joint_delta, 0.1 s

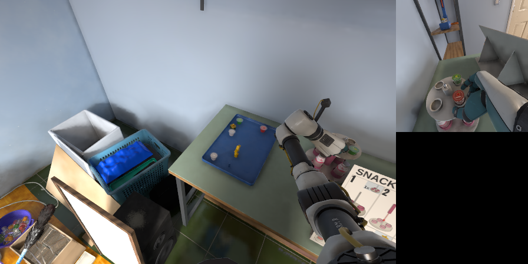R joints 28 37 53 -23 -95 159, 368 -722 165, 19 -69 -70, -96 -26 0, 29, tips 15 16 124, 15 78 125, 6 43 74, -10 41 63, -22 40 57. Torso joints 385. Base. Head -20 43. Camera 83 -43 731, 67 -25 -70, -34 -94 0

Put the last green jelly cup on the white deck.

R500500500500500500501t500500500i500500500m500500500r500499502l500500501 B500500500
